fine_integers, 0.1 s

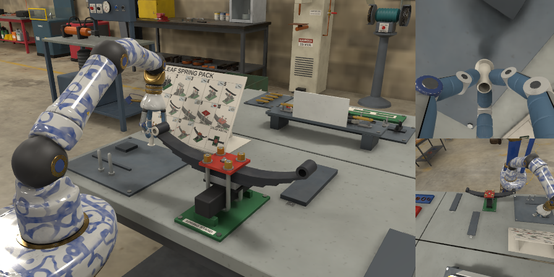R 587 211 939, -17 0 -99, 99 0 -17, 13, tips 0 -15 146, 12 7 146, -12 7 146. Base. Camera -306 -750 1441, 73 57 -38, 61 -79 -2
58703,21113,93916,-21305,-21398,1835,1267,0,-1499,14608,1211,696,14622,-1218,698,14594,0,0,0

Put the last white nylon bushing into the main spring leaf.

56634,18606,94038,-20380,-20469,3519,0,0,-1029,14392,590,262,14234,-570,347,14228,-6,2,0
